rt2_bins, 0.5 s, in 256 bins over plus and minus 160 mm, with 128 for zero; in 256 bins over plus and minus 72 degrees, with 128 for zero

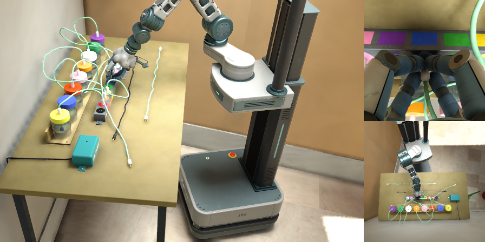R 604 -143 66, 48 -13 -87, 78 52 35, 14, tips 0 -13 157, 13 0 157, 0 20 158, -17 0 159. Base. Camera 734 1453 1049, -23 -76 -61, -97 24 6

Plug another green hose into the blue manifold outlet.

0 127 128 119 128 128 128 255 128 149 114 98 128 104 128 98 103 159 128 103 128 128 128
